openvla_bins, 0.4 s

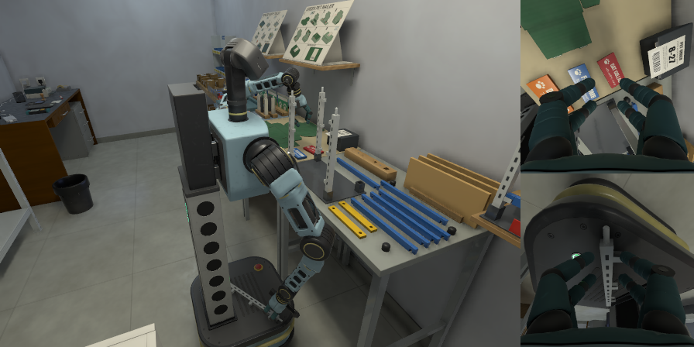R 53 586 1171, -26 71 65, -62 39 -68, 33, tips 19 -25 131, 19 25 131, -19 25 131, -19 -25 131. L 203 -253 1329, 32 78 54, 95 -28 -15, 32, tips 19 24 131, 19 -24 131, -19 -24 131, -19 23 131. Base. Camera 1350, -3 -88 -47

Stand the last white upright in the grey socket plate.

127 131 130 128 128 128 76 128 128 128 128 128 128 128 128 128 128 128 128 128 128 128 128 128 128 73 128 128 128 128 128 128 128 128 128 128 128 128 128 128 128
